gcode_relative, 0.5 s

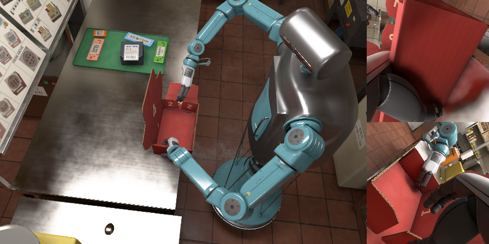R 465 -140 973, 27 20 -94, 4 98 21, 59, tips 15 10 125, 21 84 126, 4 84 125. L 510 118 870, 52 -1 -85, 1 100 -1, 11, tips 13 -32 124, 21 -58 125, 4 -59 125. Base. Camera 407 751 2115, 2 -54 -84, -99 -11 4

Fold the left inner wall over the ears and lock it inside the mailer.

T1 G91 G1 X-0.1 Y0.4 Z-0.3 A-0.3 B0.3 C0.0 S59.8
T2 G91 G1 X-0.2 Y-2.1 Z13.8 A0.0 B0.0 C0.0 S0.0
